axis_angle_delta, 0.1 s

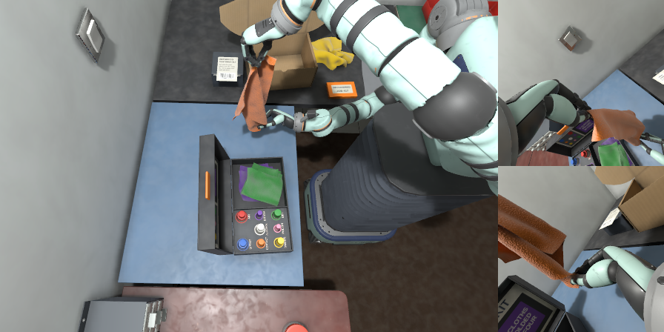R 547 -80 116, 85 53 4, 53 -83 -16, 0, tips 13 34 106, 18 41 105, 4 39 106. L 572 -79 397, 0 0 -100, -100 -8 0, 0, tips 12 -34 104, 19 -41 105, 4 -34 103. Base. Camera 601 379 870, -2 -39 -92, -100 1 2

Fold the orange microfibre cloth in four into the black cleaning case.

right position: -0.2 -0.6 0.5; rotation: -0.76 0.28 0.59 3.9; thumb: 0.3 2.8 -1.3; index: -0.2 -1.8 -0.9; middle: 0.0 -0.8 -0.5
left position: -0.1 0.4 -0.2; rotation: 0.03 0.06 -1.00 1.0; gripper: 0.0; thumb: 0.3 -2.2 -1.1; index: -0.3 1.6 -0.8; middle: 0.0 0.4 -0.2
base: 0.0 0.0 0.0
